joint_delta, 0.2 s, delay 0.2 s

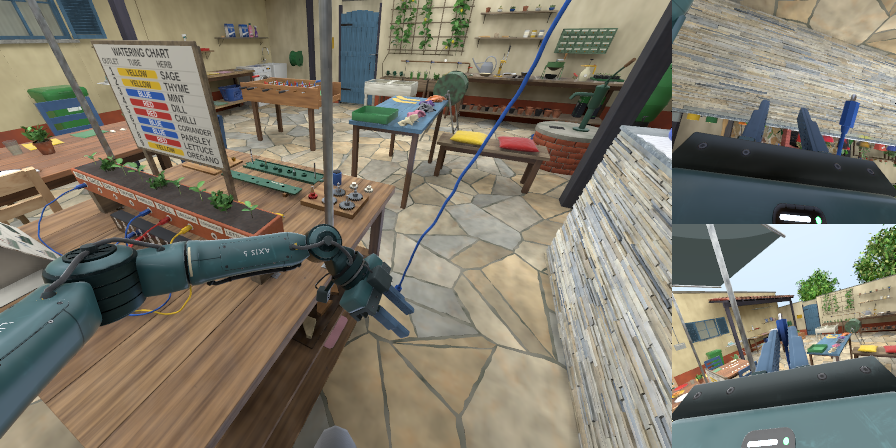R joints 150 53 -80 100 60 -62 52, 409 -240 862, 94 11 31, 12 -99 0, 13. L joints 74 16 -91 83 -59 50 -65, 411 -125 153, -29 -73 -62, 92 -39 3, 40. Torso joints 483. Base. Head 0 35. Camera 117 0 577, 82 0 -58, 0 -100 0

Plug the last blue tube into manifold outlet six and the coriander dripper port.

R500501500501499500501487 L429467521455515421484500 B500500500
